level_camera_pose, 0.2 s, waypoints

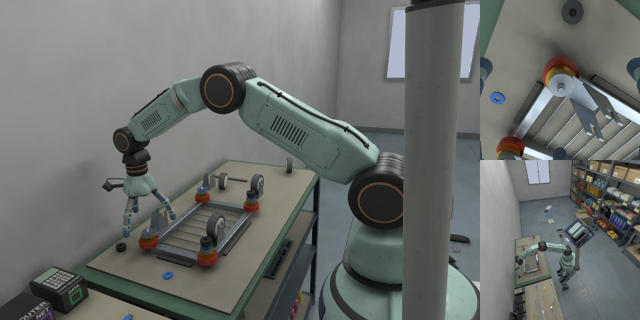R -307 485 853, 0 100 -1, 39 0 92, 142, tips 0 -82 146, 71 41 146, -70 41 146. Base. Camera 607, -2 34 94, 100 4 0
R423621463500600499539500592142t500500500i500500500m500500500 B500500500

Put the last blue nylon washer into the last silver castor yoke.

R427621458500600499539500592127t500513500i489494500m511494500
